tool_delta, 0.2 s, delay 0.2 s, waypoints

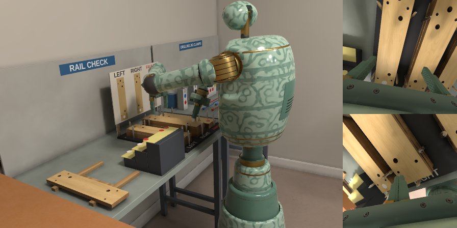R 97 505 1593, -38 90 -22, 78 44 45, 0. L -92 448 1591, -1 100 1, 55 -1 84, 110. Base. Camera 623, -2 29 96, 100 6 0

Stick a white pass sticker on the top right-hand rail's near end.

R500502510500499499501 L499488493500500500500 B500500500
